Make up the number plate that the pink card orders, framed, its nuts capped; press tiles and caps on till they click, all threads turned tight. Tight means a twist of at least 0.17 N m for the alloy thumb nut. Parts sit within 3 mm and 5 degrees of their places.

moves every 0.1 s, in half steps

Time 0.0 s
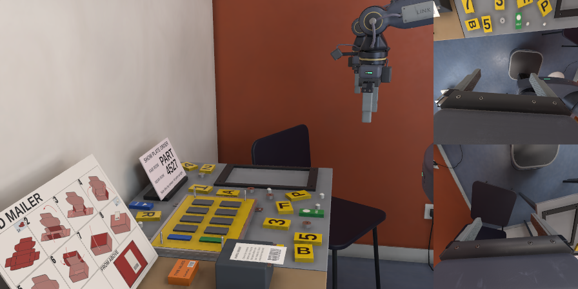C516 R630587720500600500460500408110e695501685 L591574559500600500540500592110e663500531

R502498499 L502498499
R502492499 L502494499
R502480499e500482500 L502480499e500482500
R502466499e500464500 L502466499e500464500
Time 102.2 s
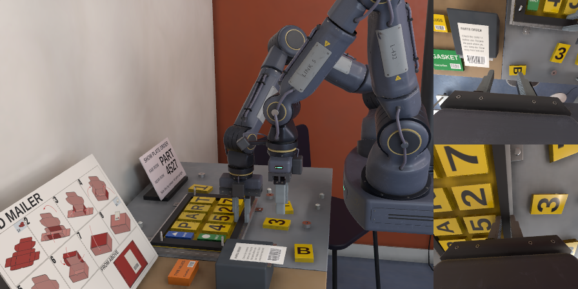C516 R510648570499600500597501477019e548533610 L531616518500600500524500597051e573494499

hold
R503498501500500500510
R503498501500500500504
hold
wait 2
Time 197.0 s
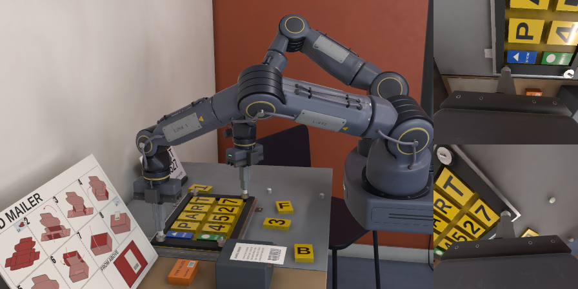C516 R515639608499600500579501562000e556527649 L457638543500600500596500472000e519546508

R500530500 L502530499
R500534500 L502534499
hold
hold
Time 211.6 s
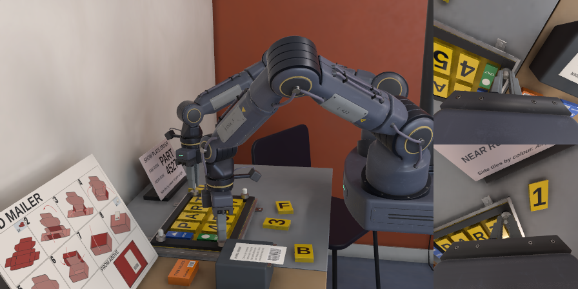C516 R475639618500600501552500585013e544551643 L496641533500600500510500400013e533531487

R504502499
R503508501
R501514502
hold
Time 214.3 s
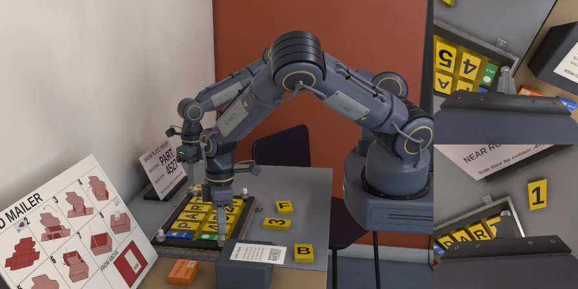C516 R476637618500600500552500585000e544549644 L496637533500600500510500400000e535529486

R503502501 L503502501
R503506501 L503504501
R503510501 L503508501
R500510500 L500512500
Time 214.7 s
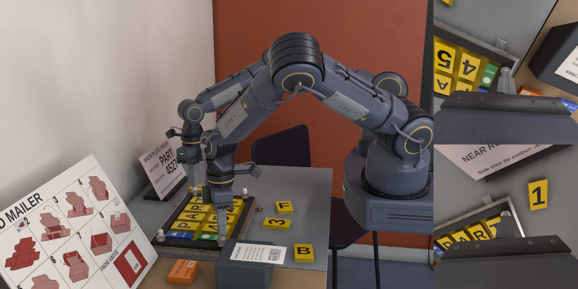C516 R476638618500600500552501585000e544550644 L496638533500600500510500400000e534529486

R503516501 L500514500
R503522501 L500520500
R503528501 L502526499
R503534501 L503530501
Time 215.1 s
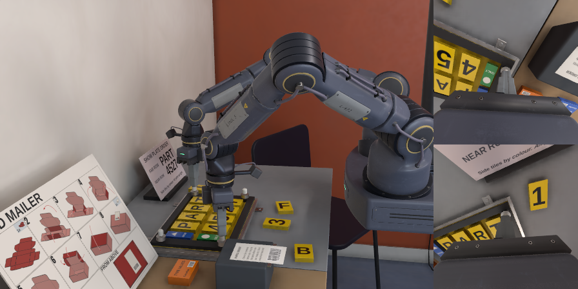C516 R476639618499600500552501585000e544551644 L496639533499600500510500400000e534530487

L503532501
hold
hold
R502522499 L502520499
R504506500501500497540 L504502500501500497540
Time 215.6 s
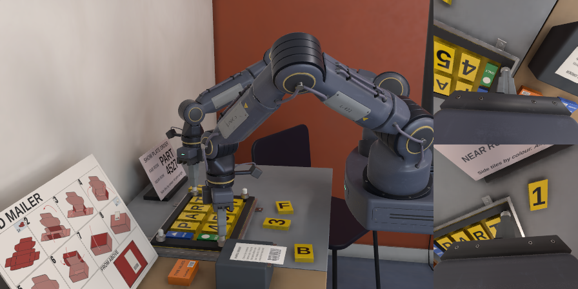C516 R476639618499600500552501585000e544551644 L496639533499600500510500400000e534530487

R517482500501500497540 L514472499499500498540
R539454500500500500540e522454528 L529436497500500500540
R569432501499500503540 L548410496501500502540
R596432503500500500540 L560408494501500502540
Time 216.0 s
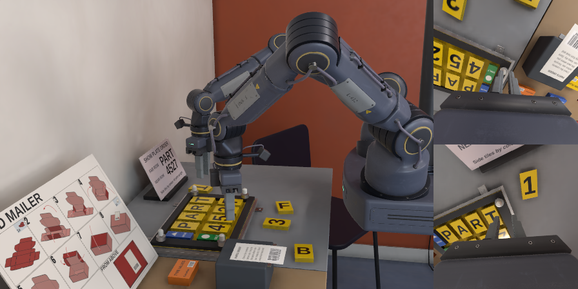C516 R486629618499600500552500585034e549541649 L503625533499600500510500400018e542520485

R608442502500500500540 L554424496500500500540
R608450501500500500539 L542444497499500498540
R603456500499500498500 L527462498499500498540
R595460501 L516478498
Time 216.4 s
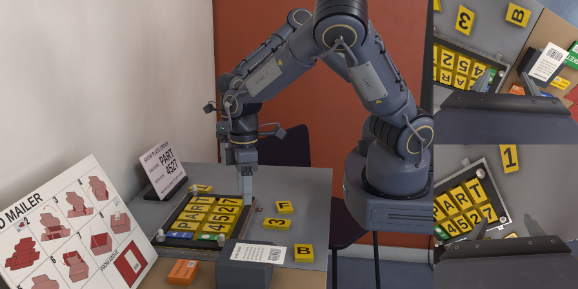C516 R506620618499600500552500586080e563523657 L511615532500600500510500400068e554510484

R581466503 L508490499
R565474500 L504496500
R543484500
R526490501
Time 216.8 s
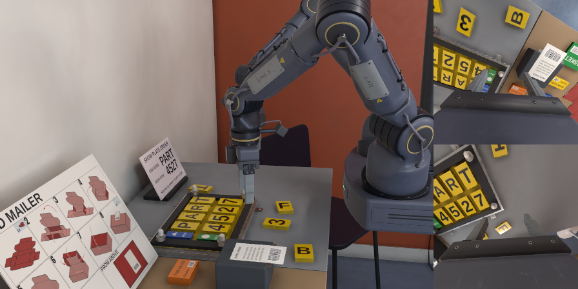C516 R521614619499600500552500585080e574514659 L512613532500600500510500400079e555509484

R513494501
hold
hold
hold
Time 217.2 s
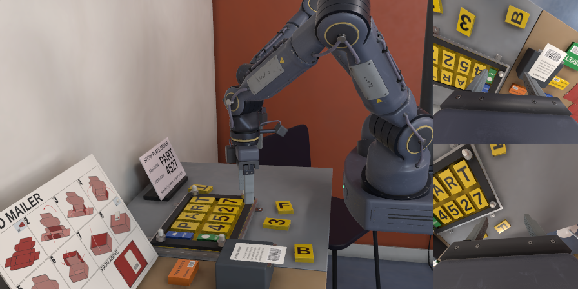C516 R521613619500600500552500585080e575513659 L512613532500600500510500400079e555509484

hold
hold
hold
hold
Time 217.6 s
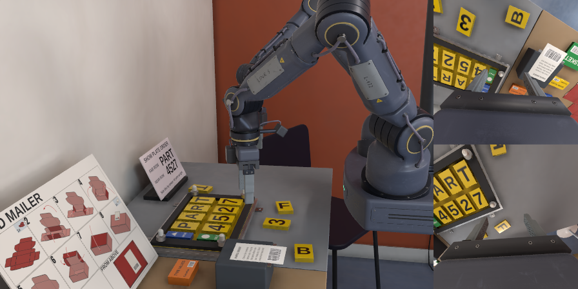C516 R521613619500600500552500585080e575513659 L512613532500600500510500400079e555509484

hold
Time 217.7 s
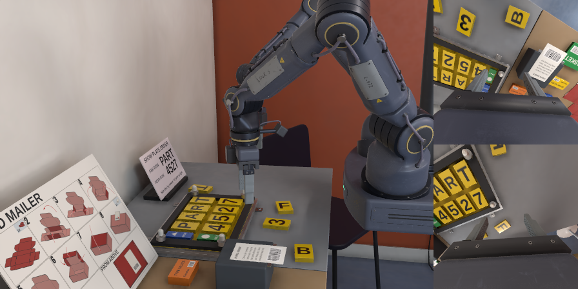C516 R521613619500600500552500585080e575513659 L512613532500600500510500400079e555509484

R502500499
done
